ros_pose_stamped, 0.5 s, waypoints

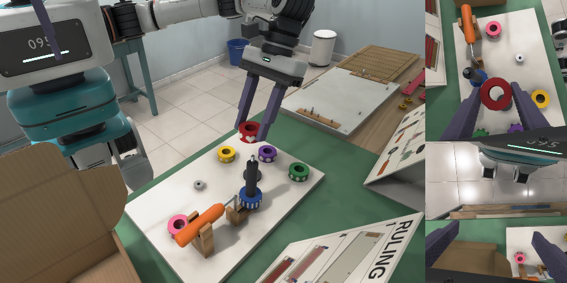R 301 -49 380, 0 0 -100, 0 100 0, 128. L 530 320 198, 6 -38 -92, -99 -14 0, 53. Base. Camera 889 10 549, -67 39 -63, 54 84 -5
right_pose: {position: {x: 0.3008, y: -0.0485, z: 0.3796}, orientation: {x: 0.000, y: 1.000, z: 0.001, w: 0.001}}
right_gripper: {position: 0.1280}
left_pose: {position: {x: 0.5299, y: 0.3197, z: 0.1982}, orientation: {x: 0.741, y: -0.641, z: 0.150, w: 0.129}}
left_gripper: {position: 0.0526}
base: {forward: 0.0000, left: 0.0000, turn_left: 0.000}

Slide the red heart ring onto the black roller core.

right_pose: {position: {x: 0.3009, y: -0.0486, z: 0.3796}, orientation: {x: 0.000, y: 1.000, z: 0.001, w: 0.000}}
left_pose: {position: {x: 0.5871, y: 0.2801, z: 0.2022}, orientation: {x: 0.730, y: -0.654, z: 0.149, w: 0.130}}
left_gripper: {position: 0.0427}
